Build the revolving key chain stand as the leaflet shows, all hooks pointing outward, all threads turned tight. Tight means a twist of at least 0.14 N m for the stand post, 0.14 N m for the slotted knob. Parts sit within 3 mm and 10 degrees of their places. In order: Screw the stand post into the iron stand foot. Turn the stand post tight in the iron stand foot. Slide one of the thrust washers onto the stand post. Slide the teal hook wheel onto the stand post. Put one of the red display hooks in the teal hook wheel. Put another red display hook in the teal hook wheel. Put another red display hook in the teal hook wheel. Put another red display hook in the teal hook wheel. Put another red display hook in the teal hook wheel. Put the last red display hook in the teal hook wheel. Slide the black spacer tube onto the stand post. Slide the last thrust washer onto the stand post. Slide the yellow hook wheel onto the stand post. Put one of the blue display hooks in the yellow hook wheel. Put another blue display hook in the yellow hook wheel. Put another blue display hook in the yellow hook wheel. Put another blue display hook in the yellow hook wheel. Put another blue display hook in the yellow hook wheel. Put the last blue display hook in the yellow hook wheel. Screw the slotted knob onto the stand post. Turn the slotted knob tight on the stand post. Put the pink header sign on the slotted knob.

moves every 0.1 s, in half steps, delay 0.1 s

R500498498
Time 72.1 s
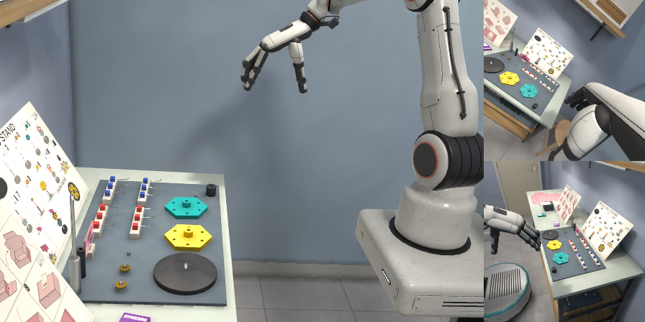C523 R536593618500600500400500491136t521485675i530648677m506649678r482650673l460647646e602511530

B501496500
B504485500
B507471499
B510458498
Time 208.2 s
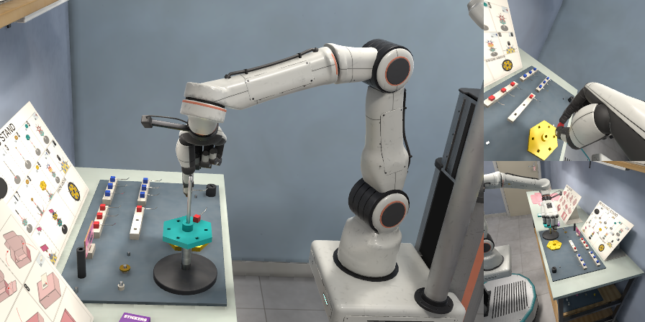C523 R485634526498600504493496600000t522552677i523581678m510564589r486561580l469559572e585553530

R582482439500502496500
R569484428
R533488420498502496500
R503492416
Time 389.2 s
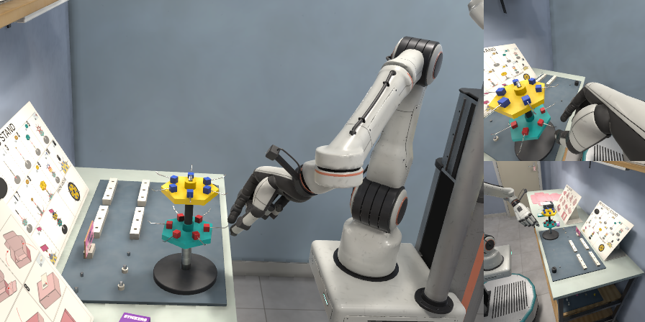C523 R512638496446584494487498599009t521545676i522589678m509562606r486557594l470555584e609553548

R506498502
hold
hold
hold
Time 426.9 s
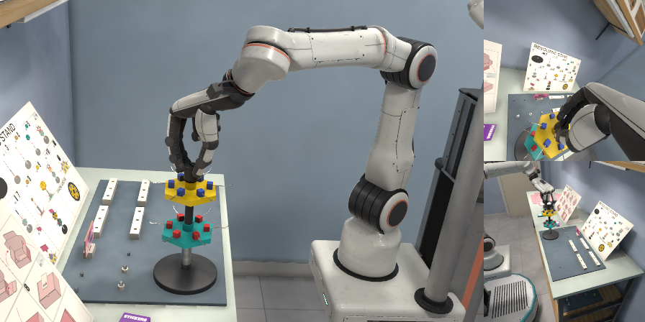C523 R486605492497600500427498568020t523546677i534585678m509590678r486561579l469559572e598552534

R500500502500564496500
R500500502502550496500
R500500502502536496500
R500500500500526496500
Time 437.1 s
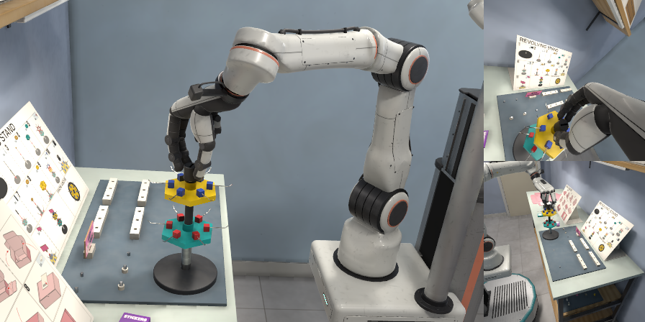C523 R486605492500600501429499570035t521538677i534593678m509597678r486559582l469558574e594552531

R504496502498424502500r500499504l500499505
R504498502498424504500t500501500r500500503l500500504
R504498502496426504500r500500503l500500502
R504496504496430504500r500500503l501500502
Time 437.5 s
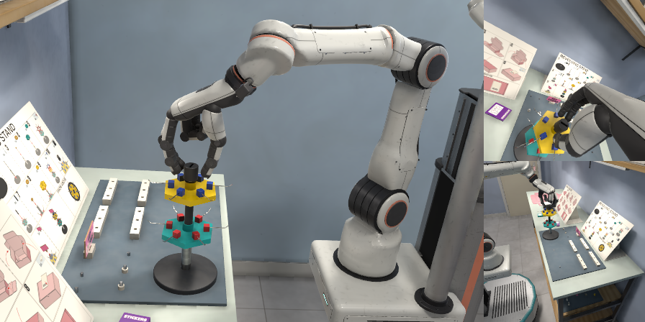C523 R486605492500600501402500521038t521537677i534596678m509597678r486558588l469557581e608552541

R502496504496434504500r500500503l501500502
R502496504498438504500r500500503l501500502
R502496504498442502500r500500503
R502498504496442502500l500499501
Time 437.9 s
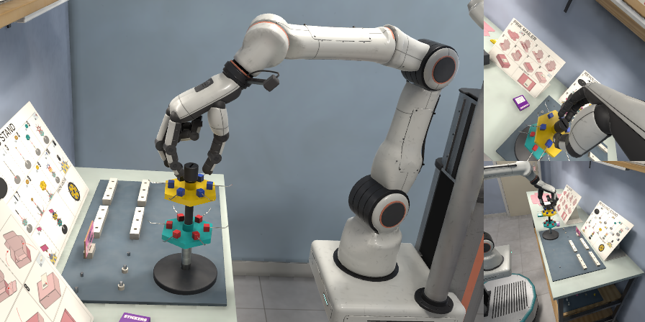C523 R487605492500600500403500474038t521537677i534596678m509597678r486558592l470556583e614553542

R500498504496442502500r500499502l500499501
R498496504498440502500
R498496502498440502500
R498498504496438500500
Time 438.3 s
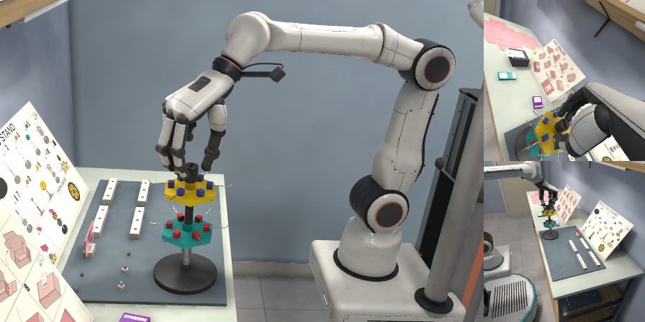C523 R487605493500600499424500435038t521537677i534596678m509597678r486557594l469555584e611552539

R498498504496434500500
R498498504498428500500
R498498504498426500500
R496498504498426500500
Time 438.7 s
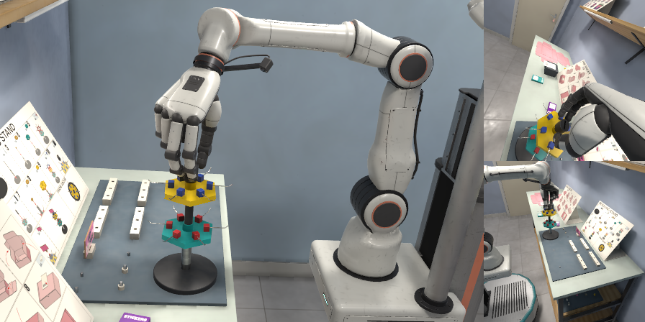C523 R487605493501600499465499406038t521537677i534596678m509597678r486557594l469555584e598552536

R496500506498426500500
R498500504498428498500
R498500502498436498500
R498498502500448498500
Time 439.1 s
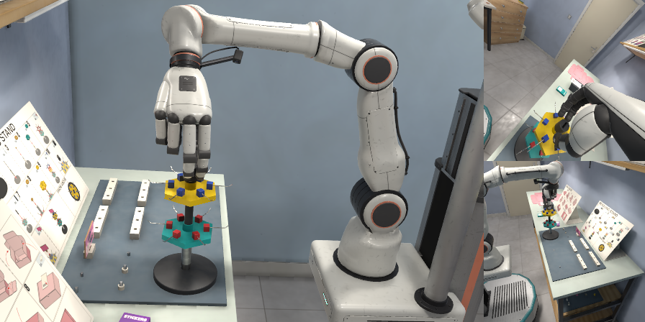C523 R487605493501600498518498402038t521537677i534596678m509597678r486557594l469555584e579554535

R498498502500460498500
R498500502500472498500
R500500500500486498500
hold
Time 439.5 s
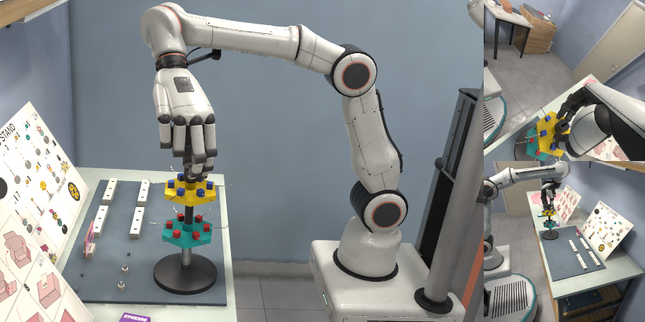C523 R486605494502600499543498410038t521537677i534596678m509597678r486557594l469555584e568558533

hold
Ri500498500m500499500
Rt500505500i500493500m500494500
R502498502
Rt500505500i500493500m500494500
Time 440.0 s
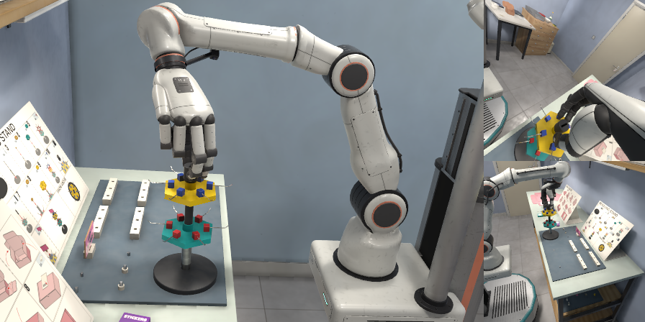C523 R486605493503600499543498410032t521539677i534592679m509593678r486557594l469555584e567559533

Rt500504500i500493500m500494500
Rt500504500i500493500m500499500
Rt500504500i500493499m500500499
Rt500501500i499498499m500497499
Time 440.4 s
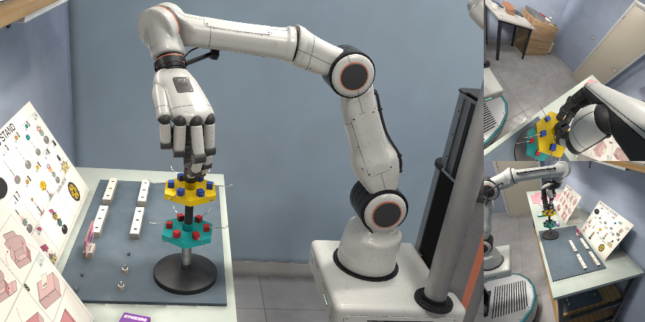C523 R486605493503600499543498410023t521543677i534585679m509590679r486557594l469555584e567559533

Rt500507498i499496498m500493498r500500498l501500498
Rt501510497i498494498m500491498r500500496l501501496
Ri499494498m500493497r500500496
Rr500500496l501501496
Rt501510497m500493497r500500496l501501497
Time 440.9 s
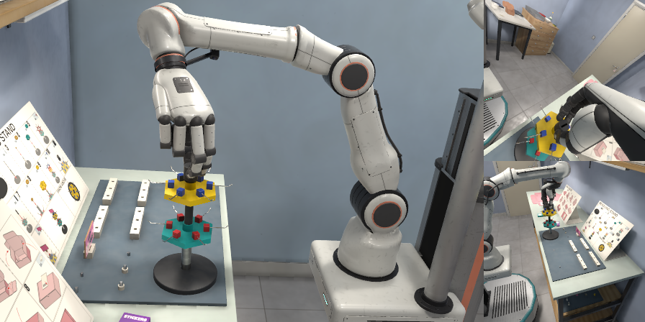C523 R486605493503600499543498410020t522544677i534584678m509589679r486557591l470556581e567558533

Rt501511497r500500496l501501497
Rt501512497i499494498m499492497r500501496l500501497
R502498502500506502500t501513496i499493498r500501496l500501497
R502498502500516502500r499501496l500501497
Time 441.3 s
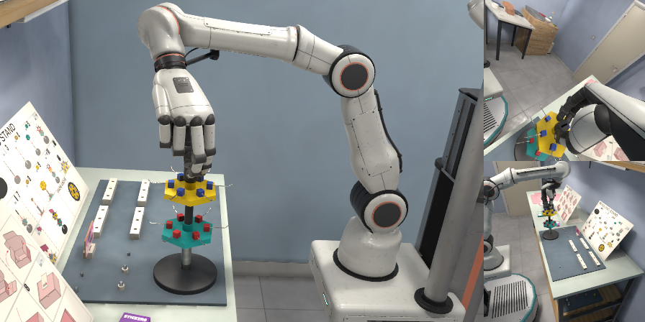C523 R486605493503600499543498410020t522545676i534583678m509589678r486557586l470557577e567558533

R502498502500528500500t501514496i498493498m500491497r499501496l500501497
R502498502500542500500l500501497
R502498502500554502500
R504498502500568502500r500502498
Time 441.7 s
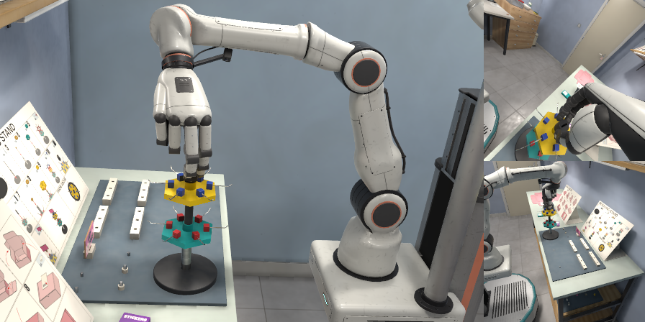C523 R486605493503600499519498402020t522545676i534583678m509589678r486558581l469559573e573556534

R504498502500574502500
R504498502500576504500
R502498500500574504500r499502499
R502498502502574504500
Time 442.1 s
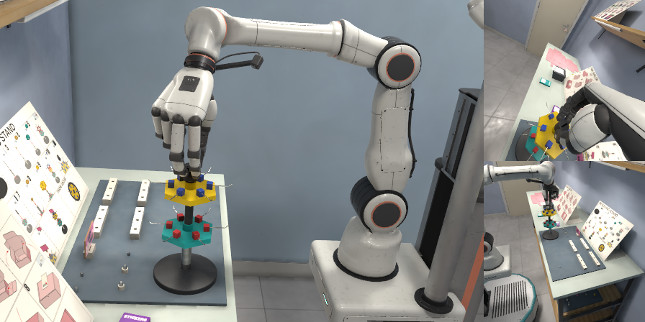C523 R487605493502600498466499406020t521545676i534583678m509589678r486560580l469559572e592552536

R504498502502570502500
R504498502502566504500
R502498502502562504500
R502498502502560502500
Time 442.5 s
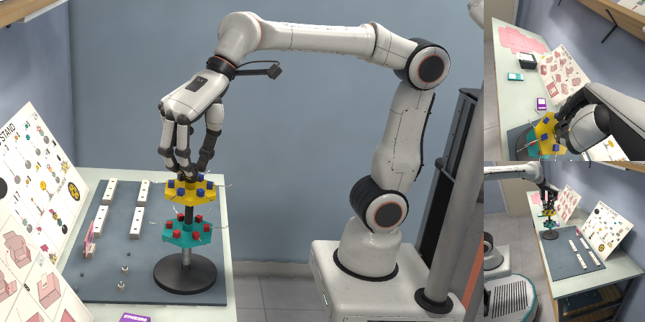C523 R487605492501600498424499435020t521545676i534583678m509589678r485561579l469559572e608552538

R502498502502558502500
R502498502502558502500
R502498502502558502500
R502498502502558500500
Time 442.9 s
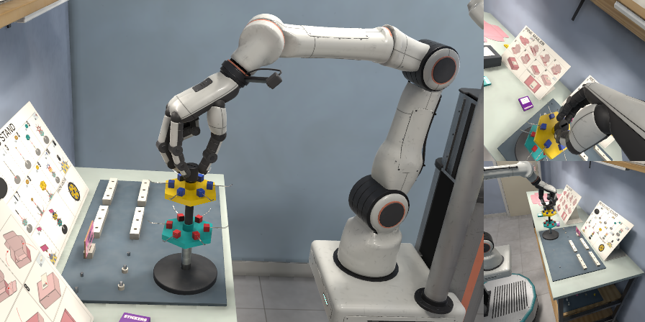C523 R486605492499600498404499473020t521545676i534583678m509589678r485561579l469559572e614553541

R502498504502562500500
R500498502502566500500
R500498502502570498500
R500498502504572498500
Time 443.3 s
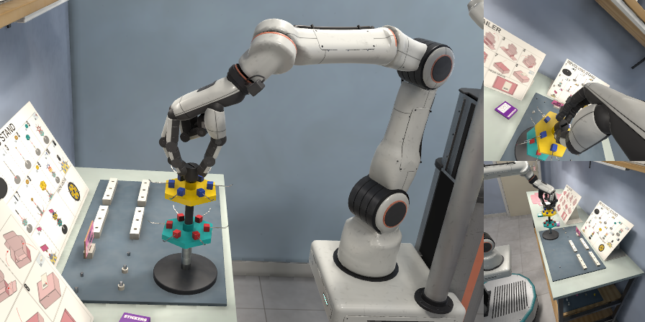C523 R486605492498600498402498520020t522545676i534584678m509589678r485561579l469559572e612552542

R500498502504574498500
R500498502502574498500
R500500502502574496500
R500500502502574496500
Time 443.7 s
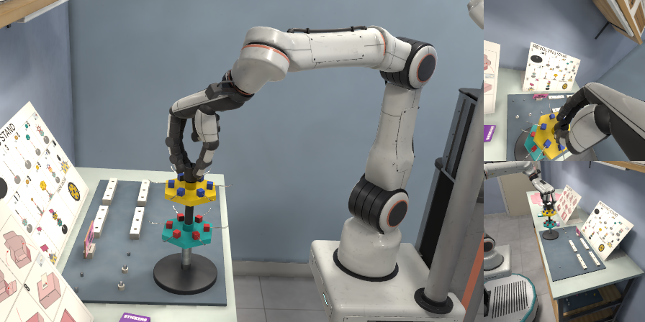C523 R485605492497600500428498569020t522545676i534584678m509589678r485561579l469559572e600552536

R500500500502566496500
R502500502500556496500
R502500502500544496500
R502500502500530498500
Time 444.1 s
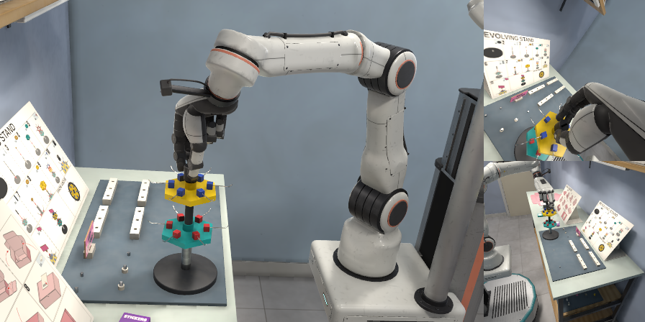C523 R485605492498600501467498594020t522545676i534583678m509589678r485561579l469559572e586554525

R502500500500518498500
hold
hold
Rt500512497i499494498m499492497
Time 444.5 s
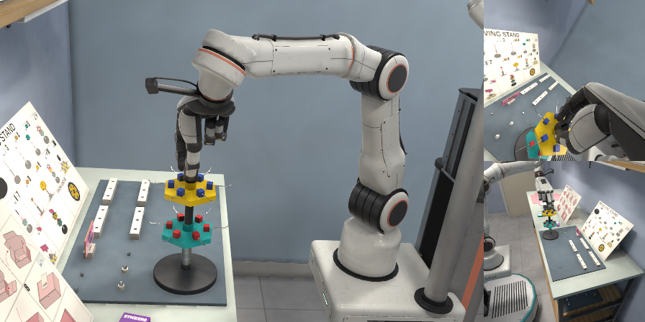C523 R485605492498600502478498598020t521545676i534583678m509589678r485561579l469559572e581555521

R504500502500496498500t500505499i500497499m500496499l500501500
R504500500498488498500t500499500i500501500m501500500l500500501
R504500500498478498500m500501500l500499500
R506500502500464500500t500498500i499502500m500502500l501499500
R506498502500452500500t499498500i500502500m500502500l501500500
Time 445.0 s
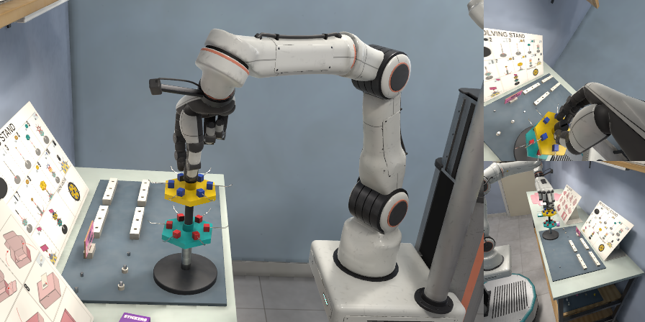C523 R485605492499600502473498596022t522544676i534585678m509590679r485561579l468560572e582555522

R506498502498440500500t500496500i500503500m500504500
R504498502498428500500t500494500i500511499m500506499r500498506l501498505
R504496502498424502500t500496500i499512499r500498505l501498504
R506496502498424502500i500507499m500502499r501497509l501497508
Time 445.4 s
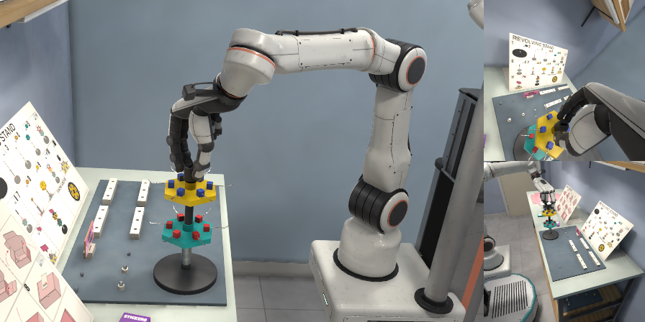C523 R485605492500600502434498575031t522539676i534590678m509594678r485561580l469559573e594552531

R506498502496422502500i500501500r500500506l501499505
R504498504496424502500r500500505l500500504
R504498504496426504500r500500503l501500502
R504498502496430504500r500500503l501500502
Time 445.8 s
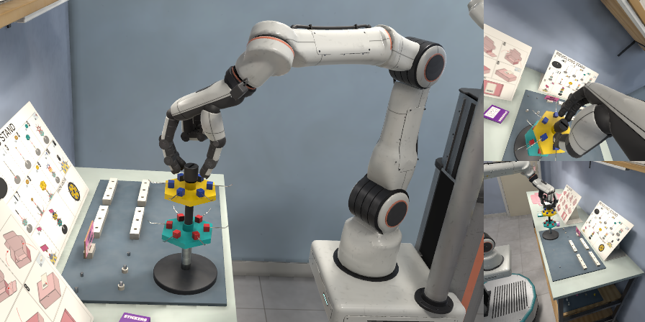C523 R486605492500600501404500528038t521537676i534597678m509596678r486559589l469556581e607552540

R504496504498434504500l501500502
R502496504498440504500r500499502l500500502
R502498504496442502500
R502500504496442502500r500499501
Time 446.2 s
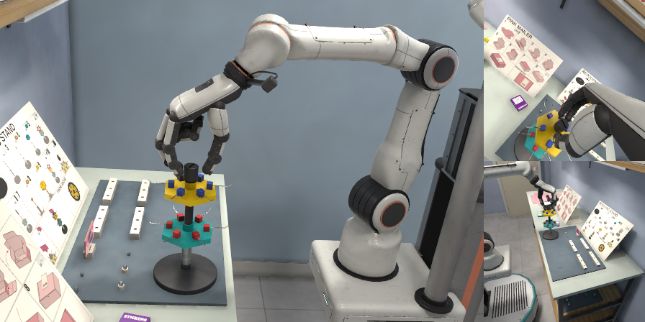C523 R487605492500600500402500479038t521537676i534597678m509596678r486559592l470556583e614553542

R500498504496444502500r500499501
R500498502498442502500
R500498502498440502500
R498500504498436500500
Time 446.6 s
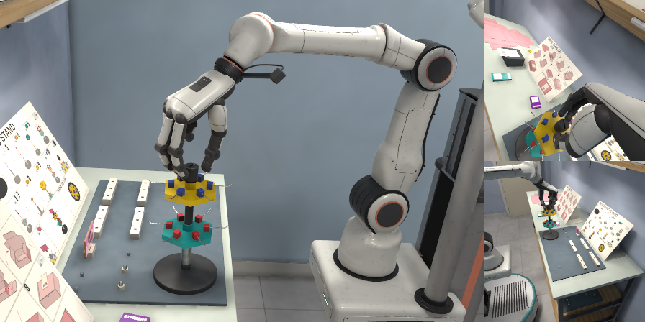C523 R487605493500600499416499445038t521537676i534597678m509596678r486557594l469556584e611552539

R498498504498432500500
R498500504498430500500
R500500504498426498500
R498500504498424498500
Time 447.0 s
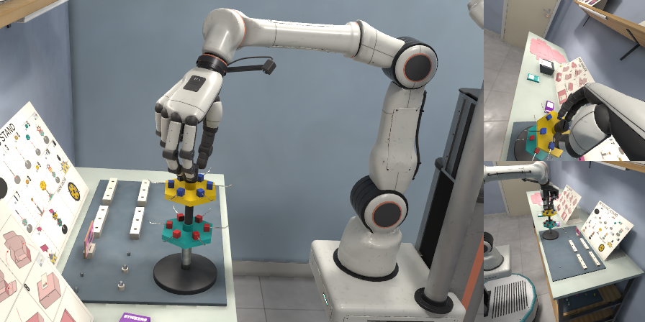C523 R487605493500600499458499409038t521537676i534597678m509596678r486557594l469556584e599552536

R498500504498426498500
R498500502498428498500
R498500502500438498500
R498500502500448496500
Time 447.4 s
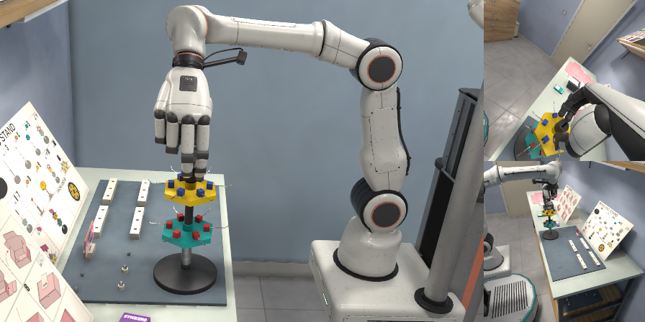C523 R487605493500600498513498401038t521537676i534596678m509596678r486557594l469556584e579554535

R500500500500460496500
R500500500500474498500
R502500502500486498500
R502500502
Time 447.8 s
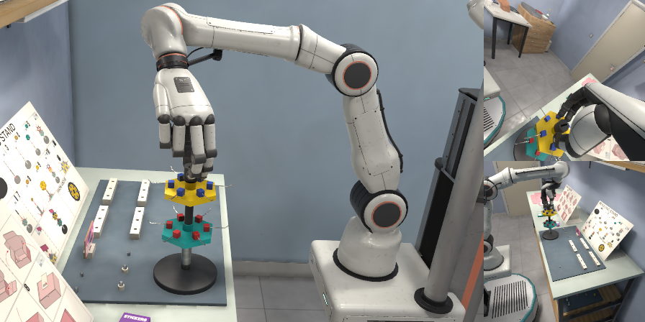C523 R486605493502600499542498409038t521537676i534596678m509596678r486557594l469556584e568558533

hold
hold
Rt500502500i500498500m500497500
Rt500504500i500496500m500496500
Rm500496500
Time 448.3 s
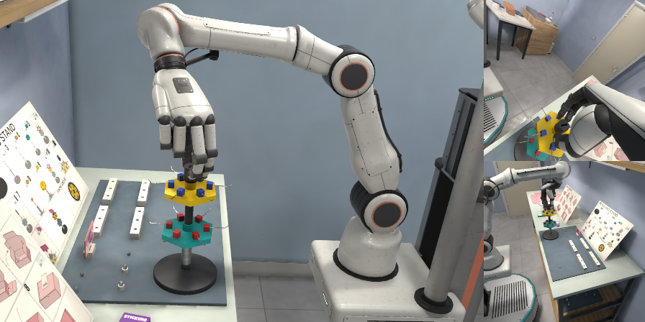C523 R486605493503600499544498410037t521538676i534596678m509596677r486557594l469556584e567559533

Rt500504500i500496500m500496500
Rt500503500i500496500m500496500
Rt500503500i500496500m500496500
Rt500503500i500496500m500501500
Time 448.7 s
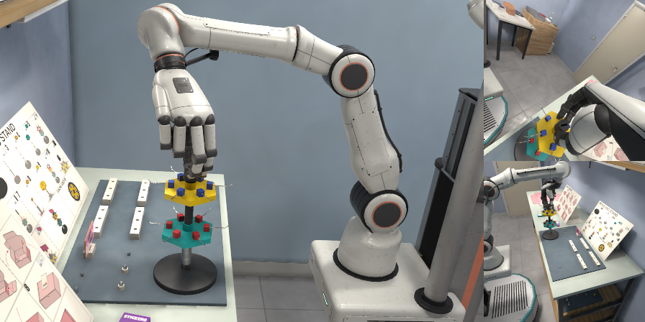C523 R486605493503600499543498410027t522542676i534591678m509591678r486557594l469556584e567559533

R502498502t499500500i500496500
Rt500498500i500496500
Ri500496500
Rt500501500i499500500
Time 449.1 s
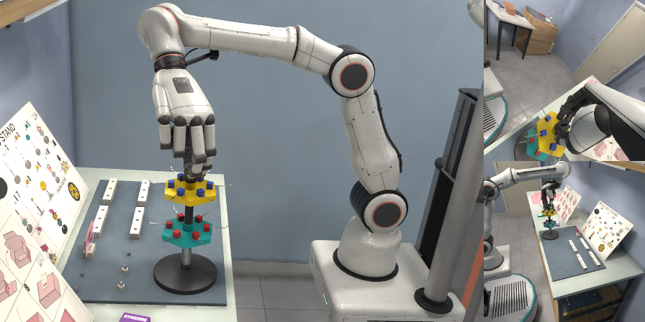C523 R486605493503600499543498410025t521543677i534587678m509592678r486557594l469556584e567559533

R502498502t500506499i499498499m500498499r500500499l501500499
Rt501512497i499496498m500495498r500500496l501500496
Rt501512497i500494498m500494498l501501496
Rt501508498i500496499m500496499r500500496l501501496
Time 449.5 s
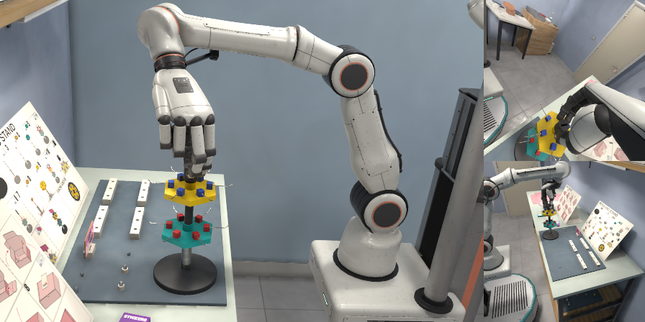C523 R486605494503600499543498410022t522545676i533586678m509591677r486557592l470556583e567559533

Ri499496499r500500496l501501497
Rr500500496l501501497
Rt500508498i499495499m499496499r500501496l500501497
R502498502500502502500r500501496l500501497
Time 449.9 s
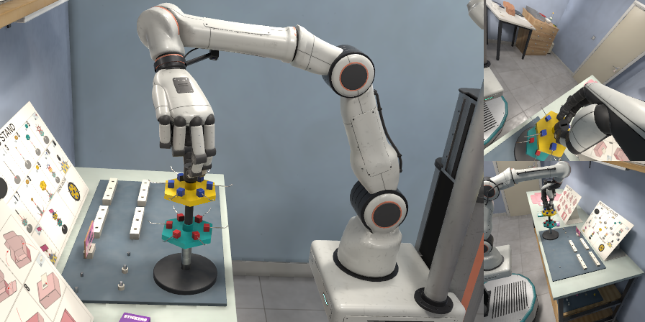C523 R486605494503600499543498410021t522545676i533586678m509591677r486557587l470557578e567559533

R502498500500512502500
R502498500500522500500t501509498m500495499r500501496l500501497
R502498502500536500500
R502498502500548500500
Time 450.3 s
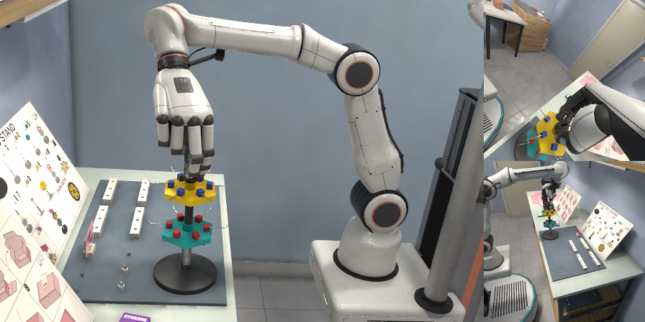C523 R486605493503600499533498405021t521545676i534585678m509590678r486558582l469559574e569557533

R504498500500560502500t501510497i499495498r499502498l500500499
R504498500500570502500t501511497i499494498m500495498
R504498500500574504500t501513497i499493498m500494498
R504498500500576504500t501514496r500502499
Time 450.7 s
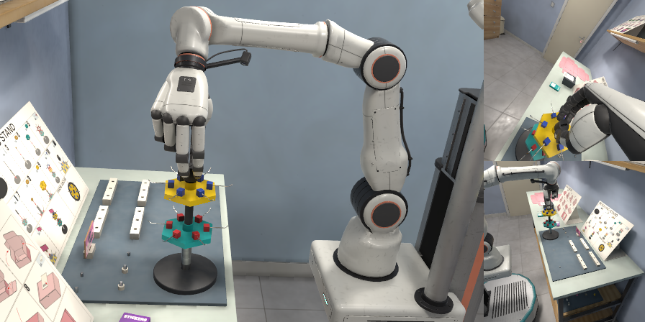C523 R486605493503600498486499401020t521545676i534585678m509590678r486560580l469559573e584553535

R504498500500574504500
R502498500502572504500t502514496
R502498500502566502500
R502498500502564502500
